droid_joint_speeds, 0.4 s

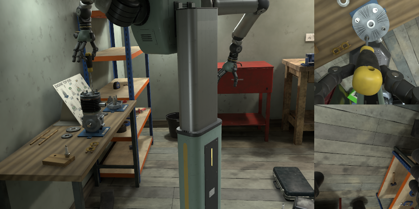R joints 84 137 -120 105 -44 7 6, 94 -635 202, 26 5 -96, 62 76 21, 117, tips 0 -68 145, 23 67 147, 0 67 147, -23 67 147. L joints 130 17 -128 106 -56 29 -94, 513 92 437, 1 0 -100, 2 -100 0, 26, tips 0 23 144, 23 -78 145, 0 -21 146, -23 -82 143. Torso joints 920. Base. Camera -784 1034 596, 64 -72 -27, -76 -65 -5

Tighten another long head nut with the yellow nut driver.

[0.00, 0.00, 0.00, 0.00, 0.00, 0.00, 0.00, 0.07, 0.000, 0.000, 0.000, 0.000, 0.000, 0.000, 0.000, 0.000, 0.000, 0.000, 0.000, 0.000, 0.03, -0.03, -0.06, -0.01, 0.07, 0.05, -1.97, 0.91, 0.000, 0.000, 0.000, 0.000, 0.000, 0.000, 0.000, 0.000, 0.000, 0.000, 0.000, 0.000, -0.001, 0.000, 0.000, 0.000]
